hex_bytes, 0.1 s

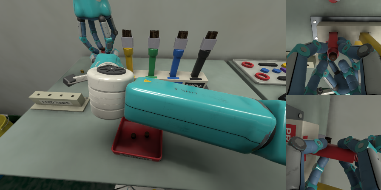R -118 175 316, -32 27 91, 58 -70 41, 30, tips 0 -22 121, 18 0 123, 0 22 121, -20 0 123. L -119 127 321, -1 100 0, 75 0 66, 28, tips 0 20 123, 21 0 123, 0 -22 123, -21 0 123. Base. Head 12 46. Camera 269, 0 72 69, 100 0 0

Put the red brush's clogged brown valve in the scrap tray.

800800800800800800E118007EE80480D8008017F380E80E7F380080D800800800800800800D688007EC8007ED800801800819801813800801800800800800800
